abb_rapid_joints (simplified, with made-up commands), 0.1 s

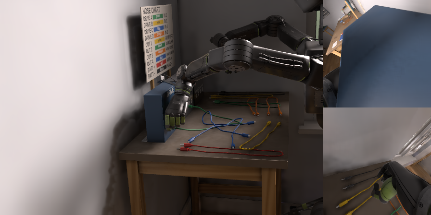R joints 126 47 -128 94 -83 115 -4, 439 -401 125, 16 -18 -97, -74 -68 1, 9, tips 17 30 106, 18 64 108, 6 44 74, -10 41 66, -22 39 60. L joints 111 29 -126 80 -96 88 -43, 576 276 38, 13 -6 -99, -6 -100 6, 1, tips 16 -35 105, 19 -56 108, 6 -45 63, -10 -43 56, -22 -42 51. Torso joints 256. Base. Camera 143 1615 504, 32 -91 -26, -95 -31 -7
T_ROB_R: MoveAbsJ [126.2,46.8,-128.5,93.6,-82.8,115.2,-3.7], v10, fine, tool0;
T_ROB_R: g_MoveTo 8.6;
T_ROB_R: Set_thumb [17.3,30.4,106.1];
T_ROB_R: Set_index [17.7,64.3,108.1];
T_ROB_R: Set_middle [6.5,43.5,73.8];
T_ROB_R: Set_ring [-9.7,40.5,65.6];
T_ROB_R: Set_little [-21.5,39.0,59.7];
T_ROB_L: MoveAbsJ [111.5,28.5,-125.8,80.5,-96.0,87.8,-43.1], v10, fine, tool0;
T_ROB_L: g_MoveTo 0.5;
T_ROB_L: Set_thumb [16.2,-35.3,105.1];
T_ROB_L: Set_index [18.5,-56.4,107.6];
T_ROB_L: Set_middle [6.2,-45.3,62.5];
T_ROB_L: Set_ring [-10.2,-42.7,55.7];
T_ROB_L: Set_little [-22.2,-42.0,51.0];
Set_torso [255.5];
Set_base [0.0,0.0,0.0];

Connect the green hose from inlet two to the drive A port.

T_ROB_R: MoveAbsJ [126.1,46.8,-128.5,93.5,-82.8,115.2,-3.8], v10, fine, tool0;
T_ROB_R: g_MoveTo 8.7;
T_ROB_R: Set_thumb [16.9,29.5,106.9];
T_ROB_R: Set_index [17.7,64.1,108.1];
T_ROB_R: Set_middle [6.5,43.6,74.0];
T_ROB_R: Set_ring [-9.8,40.5,65.4];
T_ROB_R: Set_little [-21.3,39.0,59.7];
T_ROB_L: MoveAbsJ [111.3,28.0,-125.6,79.3,-95.9,87.7,-43.9], v50, fine, tool0;
T_ROB_L: g_MoveTo 0.0;
T_ROB_L: Set_thumb [20.7,-48.5,98.2];
T_ROB_L: Set_index [21.6,-43.2,99.4];
T_ROB_L: Set_middle [6.2,-44.6,63.1];
T_ROB_L: Set_ring [-10.5,-42.1,56.2];
T_ROB_L: Set_little [-21.8,-42.0,51.1];
Set_base [0.2,0.0,0.0];
